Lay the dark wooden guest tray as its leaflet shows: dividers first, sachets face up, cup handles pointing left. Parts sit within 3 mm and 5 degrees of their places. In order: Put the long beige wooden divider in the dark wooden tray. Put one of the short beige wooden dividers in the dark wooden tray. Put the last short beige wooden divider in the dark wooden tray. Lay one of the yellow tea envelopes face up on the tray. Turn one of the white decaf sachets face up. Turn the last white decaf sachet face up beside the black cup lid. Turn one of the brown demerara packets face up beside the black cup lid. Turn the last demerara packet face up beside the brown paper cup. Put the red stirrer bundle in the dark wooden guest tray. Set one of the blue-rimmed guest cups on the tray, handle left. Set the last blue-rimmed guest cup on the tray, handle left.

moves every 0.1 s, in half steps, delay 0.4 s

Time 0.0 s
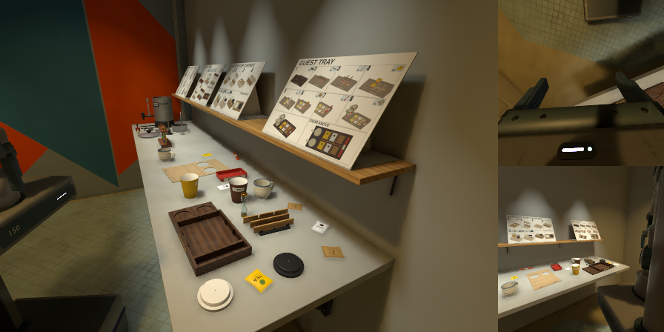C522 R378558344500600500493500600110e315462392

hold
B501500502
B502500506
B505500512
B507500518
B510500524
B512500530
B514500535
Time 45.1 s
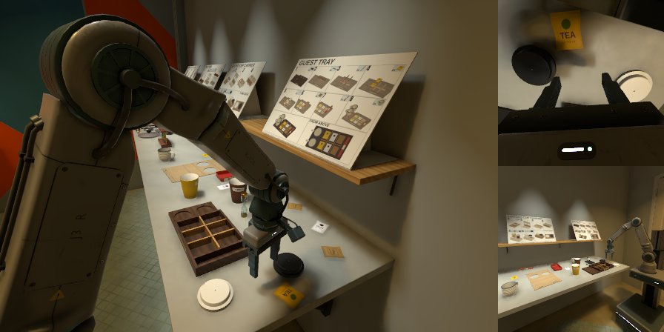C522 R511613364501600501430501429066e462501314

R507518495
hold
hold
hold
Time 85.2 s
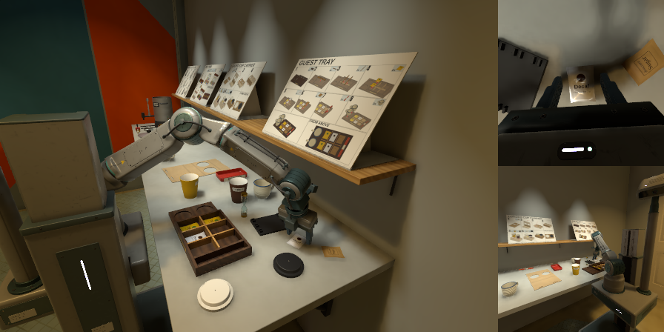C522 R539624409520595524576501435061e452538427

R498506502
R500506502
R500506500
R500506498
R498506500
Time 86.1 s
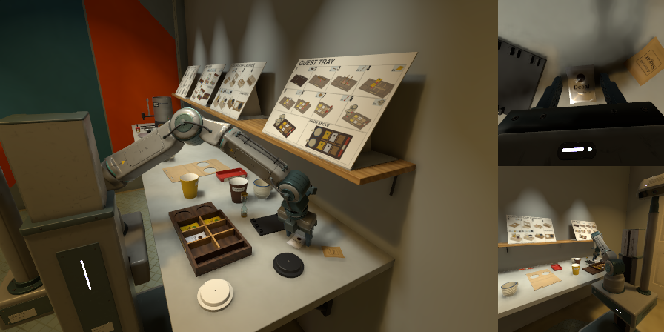C522 R539627409520595523576500435061e452539427

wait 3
R500500502
R498498500
hold
R498498498
R498498500500500500477
R500500500
R500500500
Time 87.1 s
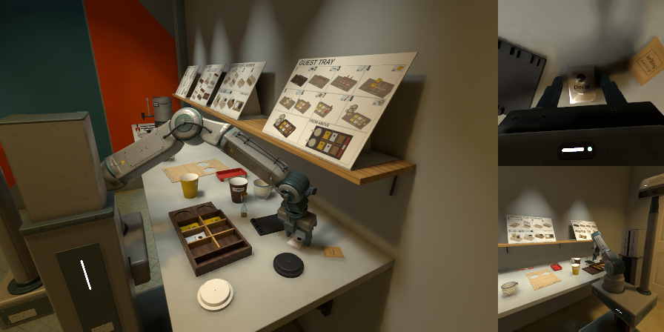C522 R539626409520595523576500435061e452538427

hold
R498496500
R493480497
R481460494
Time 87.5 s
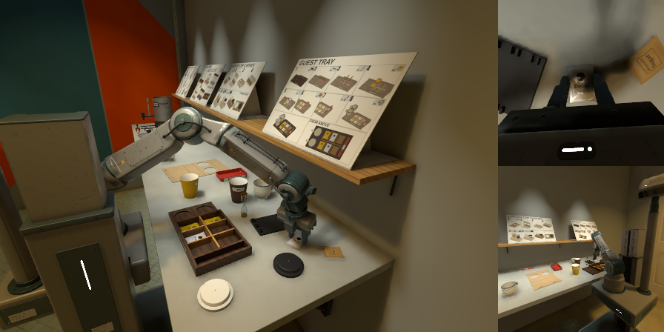C522 R539626409520595523576500435038e452538427

R451444492
R420440493
R391442497500502500500
R371450502500504500500
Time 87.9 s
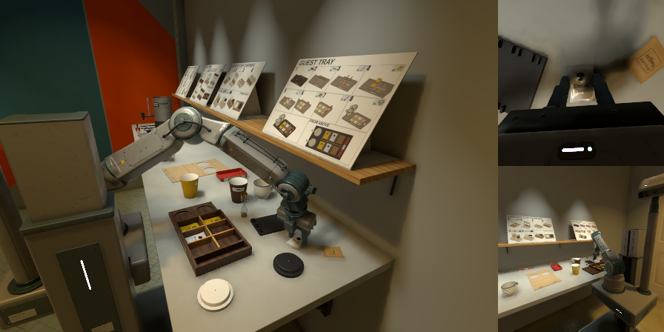C522 R538624408520595523576500435038e450535427

R362454508500510502500
R361460514500514502500
R367474525500524502500
R372490532500534502500
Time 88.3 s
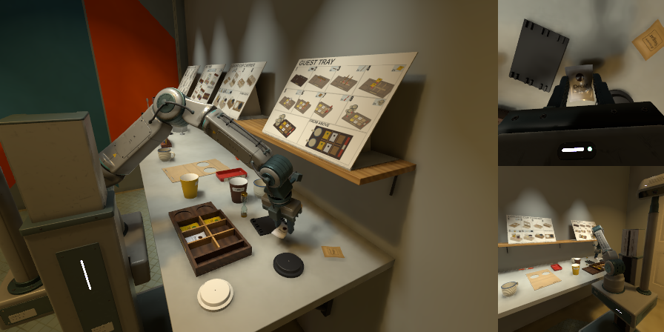C522 R519612407521595523576500435038e433517429

R392516532500536502500
R413536526500532502500
R448544514500520502500
R474540507500510502500
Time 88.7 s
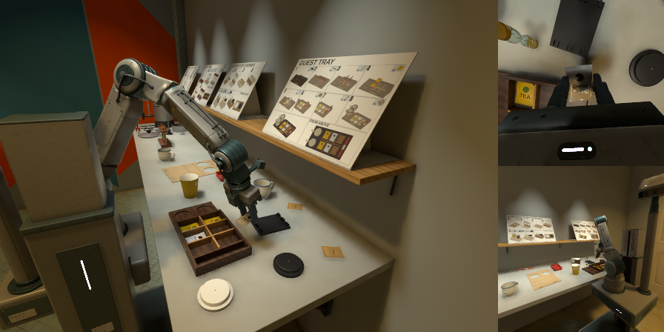C522 R491605411524595521566500425038e406501429

R491526502
hold
hold
hold
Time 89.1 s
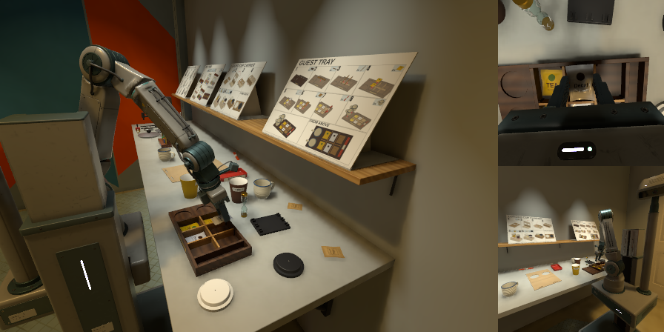C522 R475612416527595516550500414038e398498427

hold
R500514498498506500500
R500526498498510500500
R500522500
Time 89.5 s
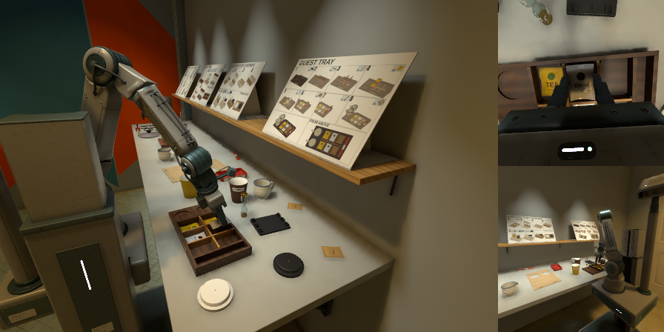C522 R475614416527595516549500413038e398499428

R498508498500502498540
hold
hold
hold
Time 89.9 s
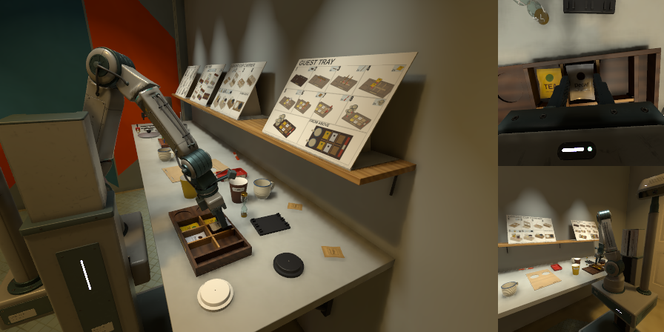C522 R475618416527595514546500411038e401500430

hold
hold
R506476499500502500500
R517456497500506500500
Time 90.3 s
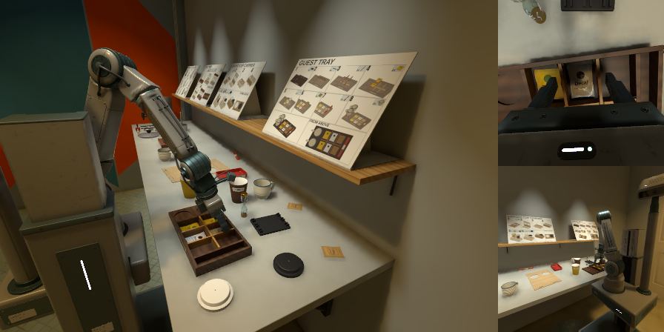C522 R475618415528595514546499411078e401500429

R551448488502514498500
R588458476503522496500
R617484464504522491500
R628508458505518483460e598542509
R635526453506512481460e606550490
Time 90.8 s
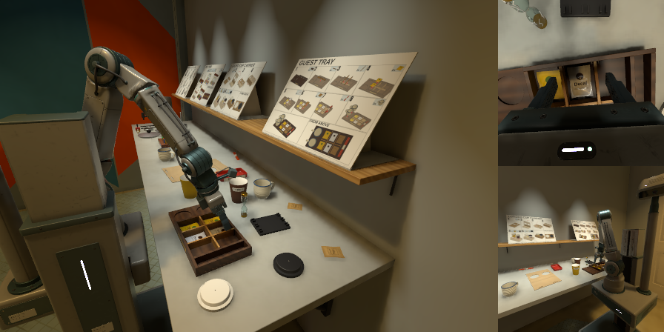C522 R477612415529595513543499410078e399499429

R635530455506506479460e606556478
R638528460506502481460
R640520462506502481468
R641516468505502483500
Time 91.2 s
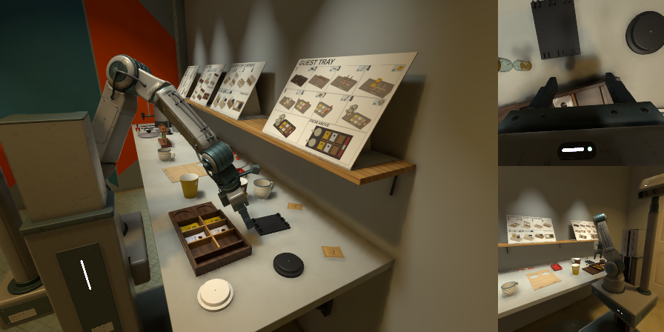C522 R502610407538592511529500404057e418508432

R638512470505502485500
R623512477504500489500
R603514483502500490500
R575514490502500492500
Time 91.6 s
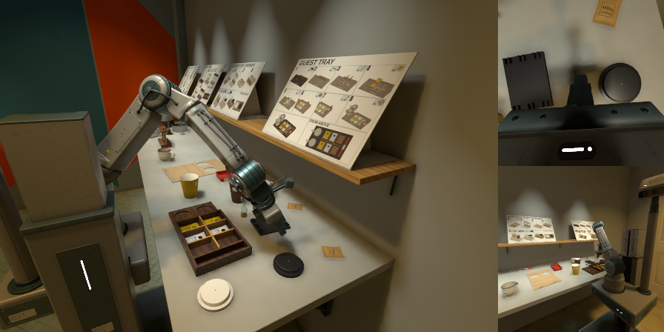C522 R531615399549586514527500404000e439522428

R552516496501500494500
R525510497
R508504500
hold
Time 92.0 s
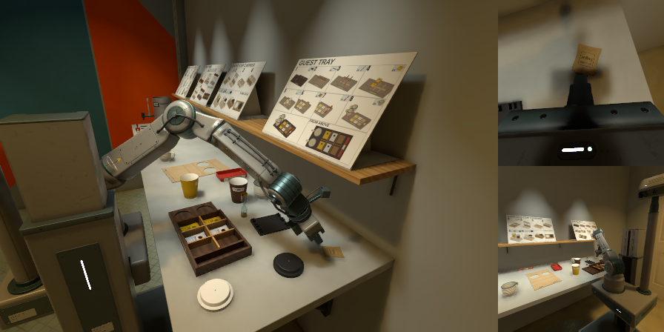C522 R555618395555582516527500404000e452538422

hold
R509512504
R519526508500500498500
R523532508
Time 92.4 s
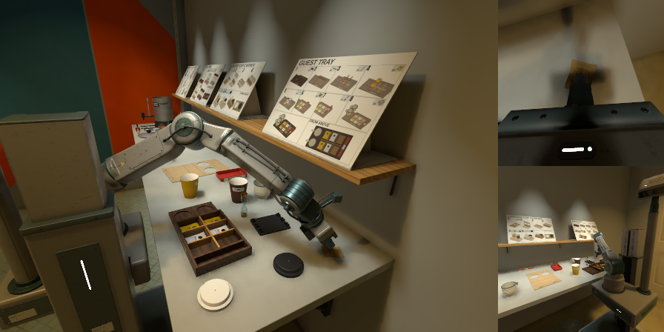C522 R560619394556581516527500404000e454540421

R517524505
R510512502
hold
hold
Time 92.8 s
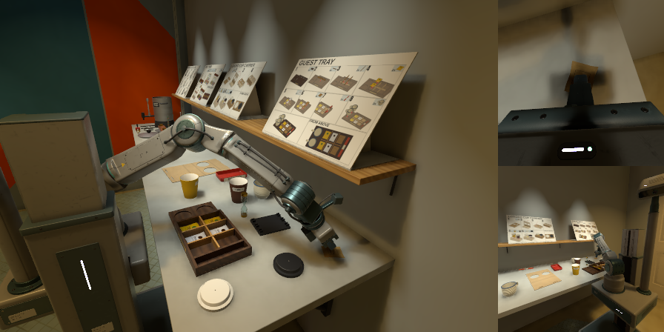C522 R563623395557581516527500404000e456544421

hold
R498502500
R498504500
R489506504500496502500
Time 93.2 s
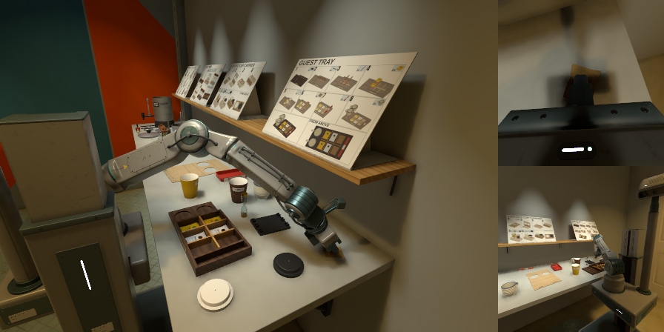C522 R565625396557581516527500404000e457546421

R471506513500488502500
R455506520499480504500
R442506524498476508500
R440506525496474511500
R440506527495474513500
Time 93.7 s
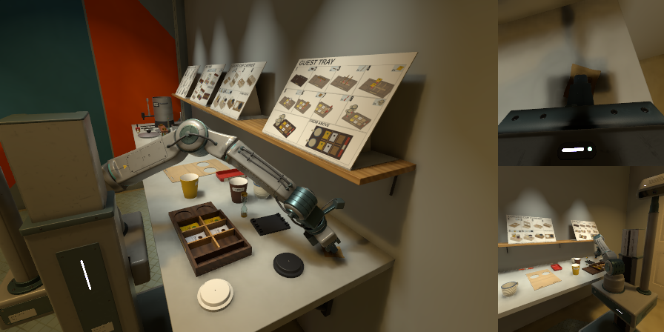C522 R563626397556581518531500405000e456544421

R442506527493476515500
R444504526490476518500
R450504525490478518500
R460504519493482517500
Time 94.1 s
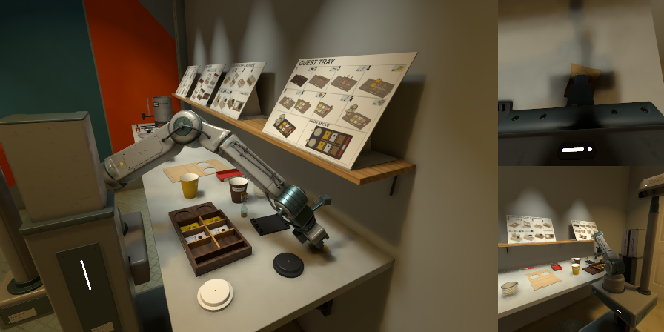C522 R551626401548584525547499412000e452538421

R473504513494488511500
R487504506497494506500
R493504503
hold
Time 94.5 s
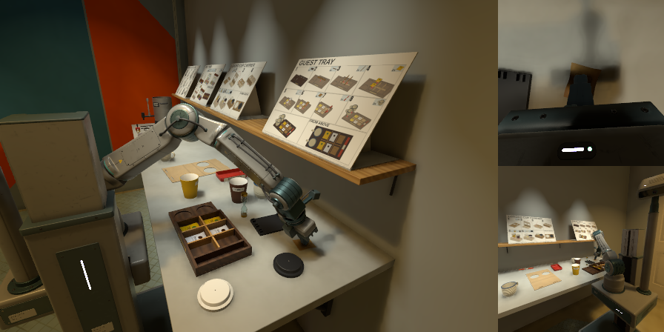C522 R541626406535590525559500420000e450535425

hold
hold
hold
hold
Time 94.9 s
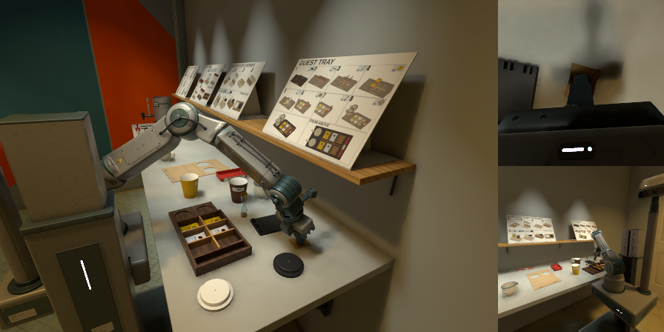C522 R540626407533591525562499421000e450535426

R494488497
R491474494500502502500
R493472495497516506500
R496484497494530509500
R500494500494536511500
R498496500494536511540
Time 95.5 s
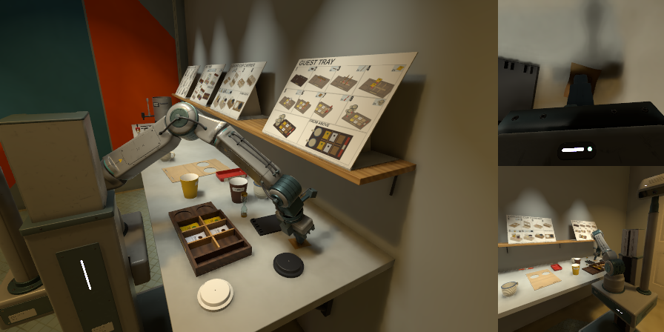C522 R539625406532591525561500421000e448533426

R498500500496530509540
R500500500497522506540
R500500500500512502527
hold
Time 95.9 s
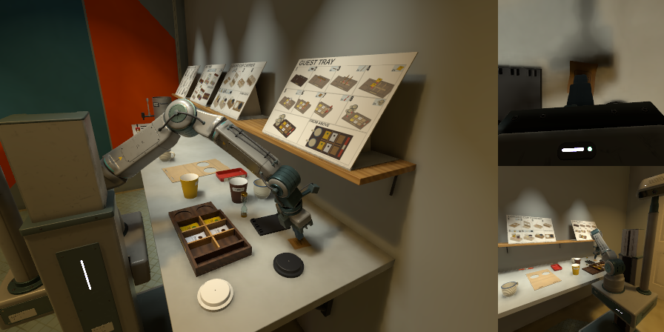C522 R539621406530594515544500410000e447534433

hold
hold
hold
hold
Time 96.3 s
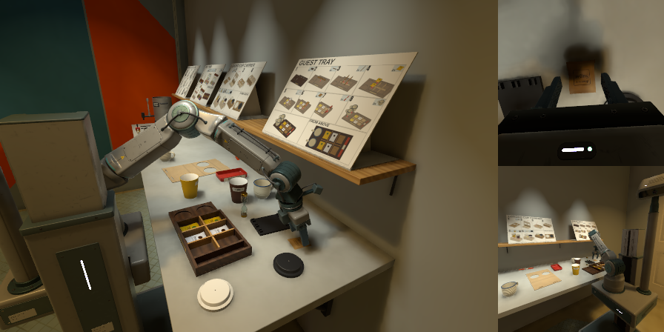C522 R538621406529595510531500405066e448535436

R504494499
R508490500498500500500
R506492499
hold
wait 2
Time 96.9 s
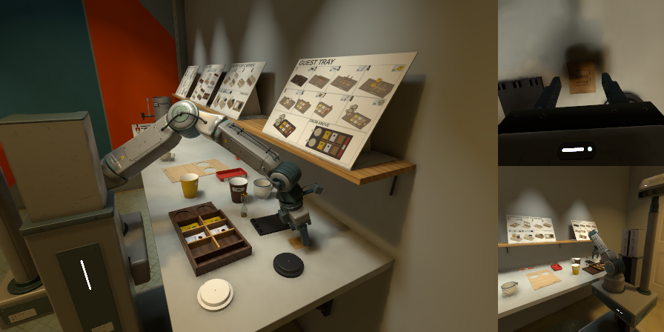C522 R539620405529595509531500405066e448535436

R504518501500502500500
R507534503
R507528503
R504508501
hold
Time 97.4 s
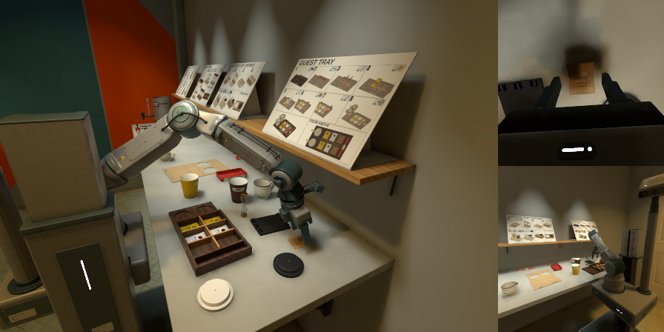C522 R540621406529595509530500405066e448536436

hold
hold
R498504500502500498500
R498506500
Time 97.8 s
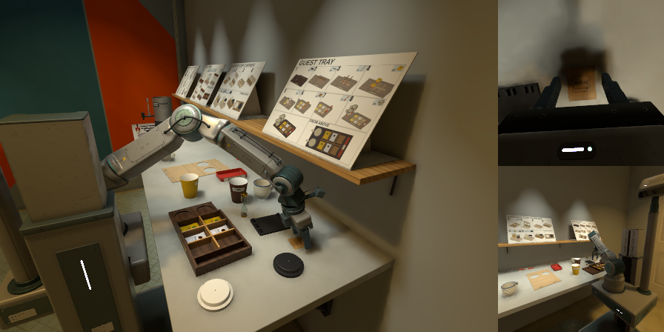C522 R541625406529595509530500405066e450538436

R500506500
R500506502
R500506502
R500506500
R500506500
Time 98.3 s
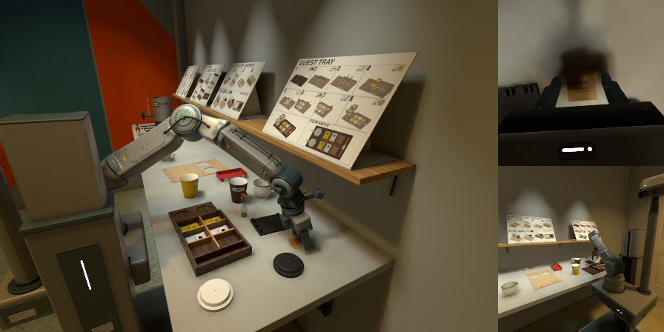C522 R541625406530595510530500405066e450538435

R500500500
hold
hold
hold
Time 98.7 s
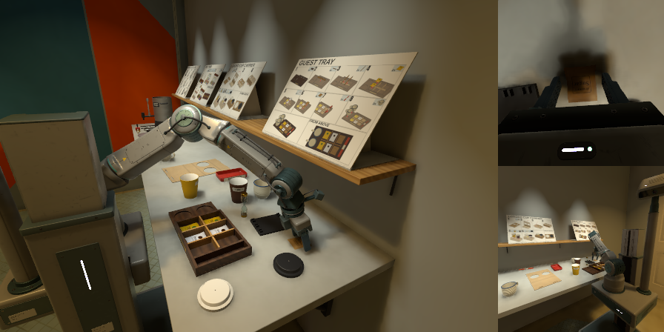C522 R541626406530595510530500405066e450538435

hold
hold
R500498500
R502498500
hold
R500500500500500500477
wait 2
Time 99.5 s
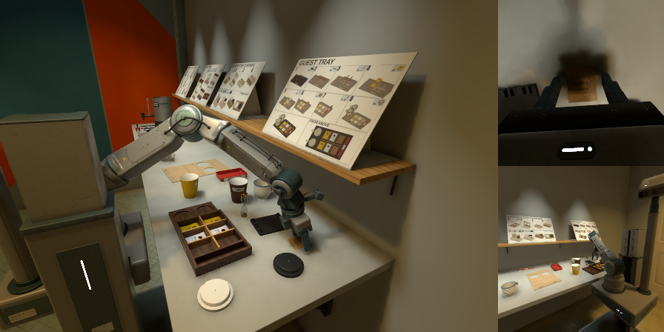C522 R541626406530595510530500405066e450538435

hold
hold
hold
hold
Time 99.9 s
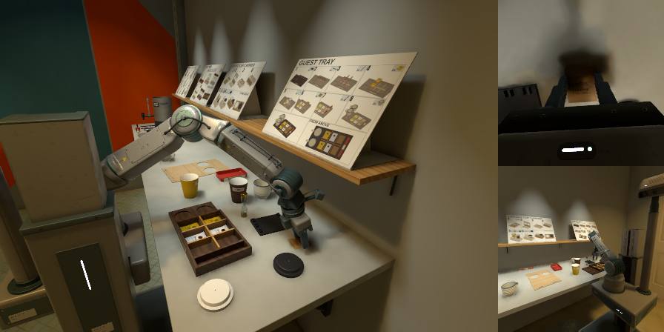C522 R541626406530595510530500405043e450538435

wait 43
R498496500
R492484500
R481472502
R457462502
R431458501500498500500
R405450496500496500500
R388446489500496500500
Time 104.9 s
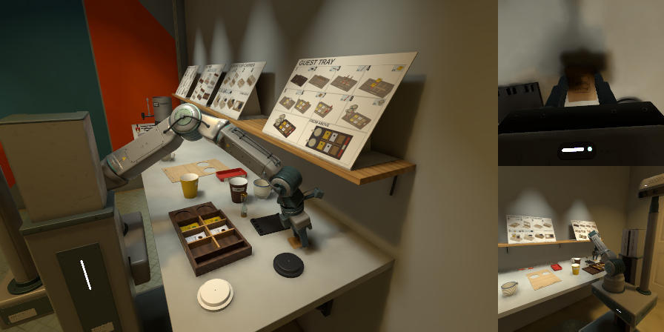C522 R539623406530595510530501405043e448535436

R379446485500494502500
R375452484498490502500
R374468486498482502500
R376486488500478502500
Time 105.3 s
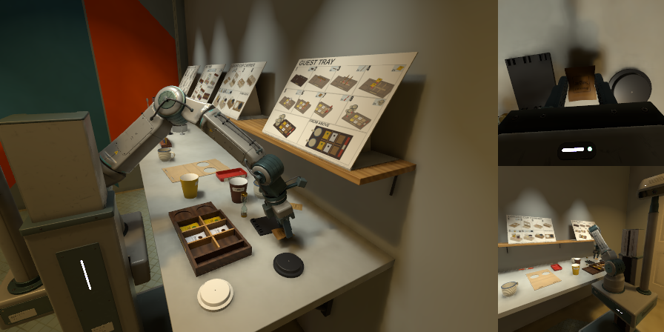C522 R521613405530595511532500405043e434520437

R394510492500480502500
R417530496500484502500
R451540499500490502500
R478536498
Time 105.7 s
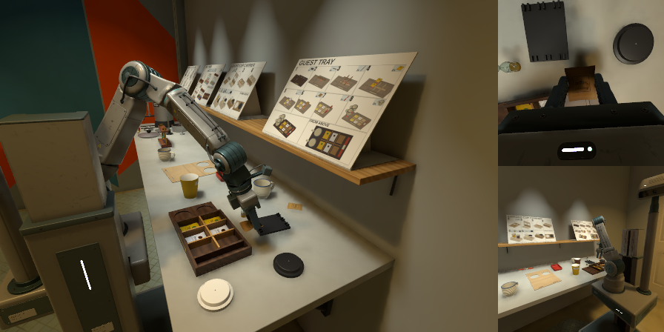C522 R495607403529595513542500409043e413505431

R494522499
R498508500
hold
hold
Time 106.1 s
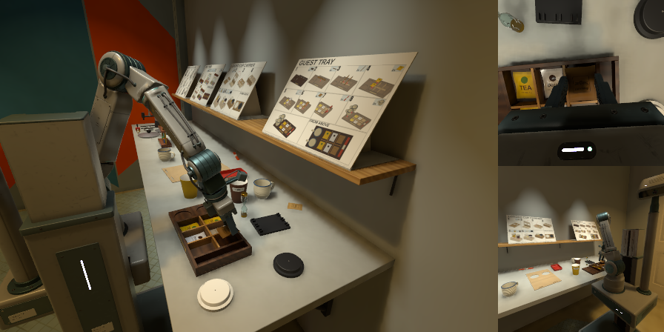C522 R483614402527595515549500413043e408502428

R500514500500504500500
R500526498500508500500
R500520498
R500506498500502500535
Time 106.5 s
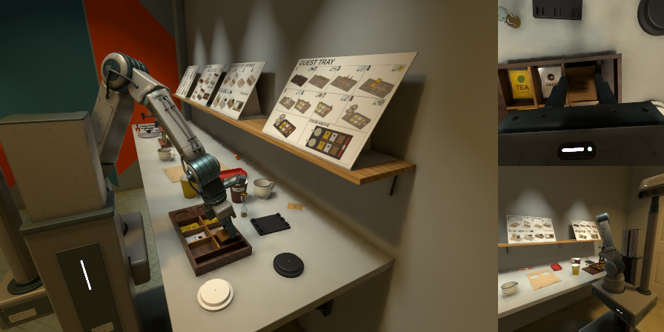C522 R482615402527595515549500413043e409502428

hold
hold
hold
hold
